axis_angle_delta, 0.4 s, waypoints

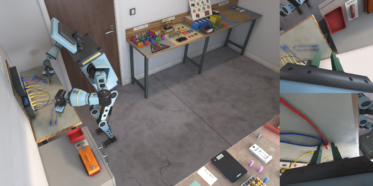R 389 -378 16, 20 53 -82, -94 34 0, 30. L 416 377 233, 20 -16 -97, 61 79 0, 30. Base. Camera 435 1616 1432, -37 -63 -68, -85 52 -2

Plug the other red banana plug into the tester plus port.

right position: -0.1 -0.1 -0.4; rotation: 0.90 0.17 -0.40 0.3; gripper: 0.0
left position: 0.0 -0.1 0.0
base: 0.0 0.0 0.0
